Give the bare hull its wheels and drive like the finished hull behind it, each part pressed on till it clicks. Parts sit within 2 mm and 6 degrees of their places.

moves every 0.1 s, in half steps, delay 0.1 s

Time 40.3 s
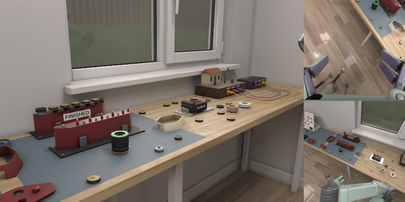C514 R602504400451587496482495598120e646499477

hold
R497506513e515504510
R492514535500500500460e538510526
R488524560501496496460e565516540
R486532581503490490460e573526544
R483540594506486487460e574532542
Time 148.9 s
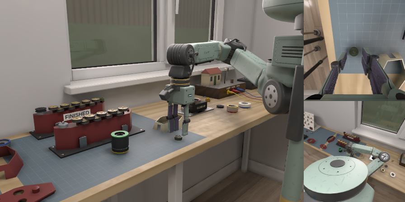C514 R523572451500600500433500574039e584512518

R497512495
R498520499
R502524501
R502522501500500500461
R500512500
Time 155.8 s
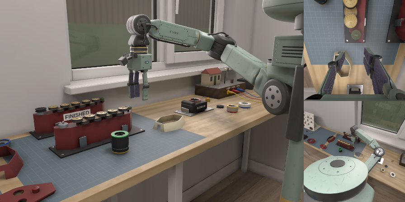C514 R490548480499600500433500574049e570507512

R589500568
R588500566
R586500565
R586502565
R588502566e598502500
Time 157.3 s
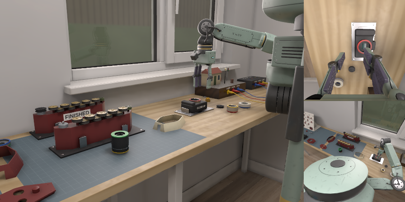C514 R560548532500600500433500574049e642511509

R585506567
R587512568e543504473
R575532556e537496471
R557562541e532514480
R534584525
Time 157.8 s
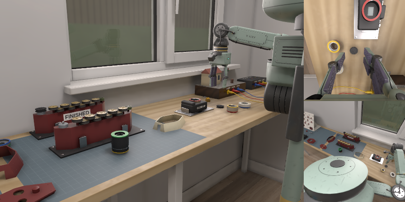C514 R581552548500600499433500574049e655512502

R514586511
R502570501
R500552500
R500530500
R500514500
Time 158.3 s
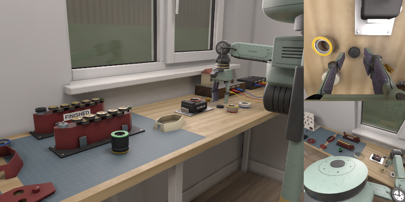C514 R584571550500600500433500574049e659521501

hold
hold
hold
R500506500
R500516500
R502524501
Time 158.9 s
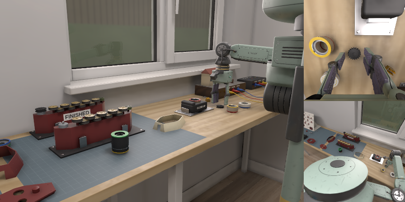C514 R584573550500600500433500574049e659522501

R502524501500500500460
R500518500500500500460
R500508500500500500460
R500502500500500500460
R500502500500500500465
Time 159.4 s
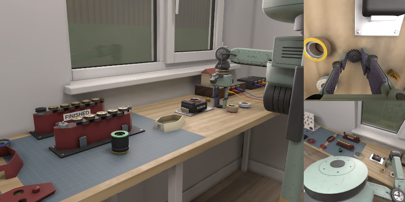C514 R584577550500600500433500574034e660524501

hold
hold
hold
hold
R500486500
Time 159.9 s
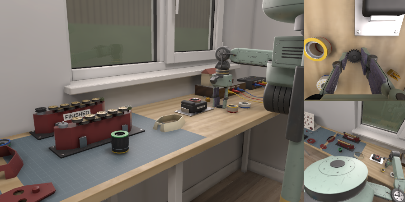C514 R584577550500600500433500574034e660524501

R500468500
R500444500
R500426500
R497406497500502500500
R489400491
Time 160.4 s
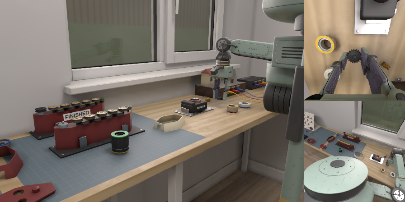C514 R584564551500600500433500574034e659519501

R464414471
R438436452
R423466440
R415488433500502500500
R413500429
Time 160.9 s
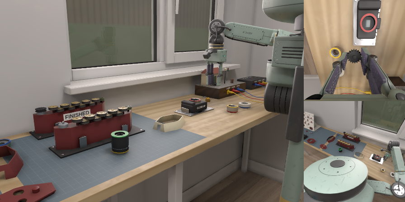C514 R571547540500600500433500575034e651508502

R412500428
R413500429
R413500432499502502500
R412502431e428500534
R410500430e423506535
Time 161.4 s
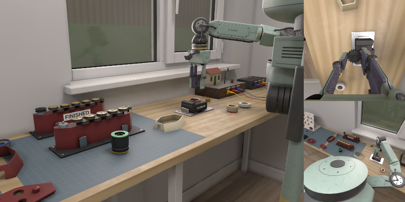C514 R548547522500600501435500576034e638502507

R415502431
R416500432e417498523
R413500429499502502500e406510527
R410500430e404502517
R412502431e403494506
